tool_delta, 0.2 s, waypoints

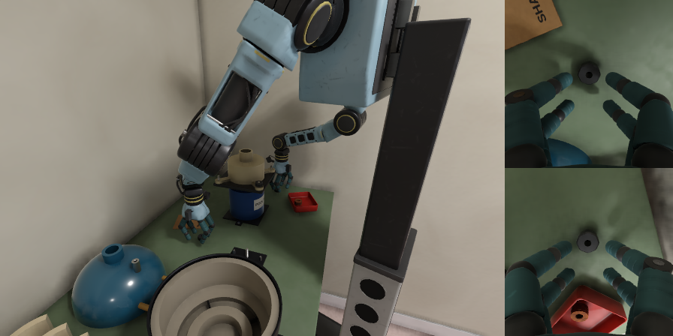R 126 560 1054, 0 100 0, 74 0 67, 36, tips 19 -26 131, 19 26 131, -19 26 131, -19 -25 131. L -189 561 707, 0 100 0, 94 0 -34, 35, tips 19 26 131, 19 -26 131, -19 -26 131, -19 26 131. Base. Camera 594, 0 40 91, 100 1 0

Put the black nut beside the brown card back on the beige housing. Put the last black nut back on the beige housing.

R500500515500500500499t500500500i500500500r500500500 L500500515500500500500t500500500i500500500m500500500r500500500 B500500500
